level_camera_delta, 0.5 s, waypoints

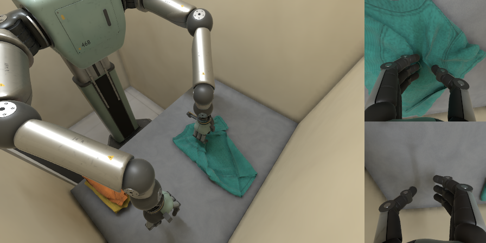R -74 675 78, 9 99 -9, 68 0 74, 35, tips 0 -27 145, 23 25 147, 0 25 146, -23 25 147. L 103 752 441, 13 99 6, 67 -14 73, 26, tips 0 22 145, 23 -20 146, 0 -21 147, -23 -20 146. Base. Camera 785, -1 82 57, 100 2 0

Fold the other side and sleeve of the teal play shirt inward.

R500500500t500500500i500500500m500501500r500500500 L505500505500500500501t500501501i500499500m500500500r500501500 B500500500
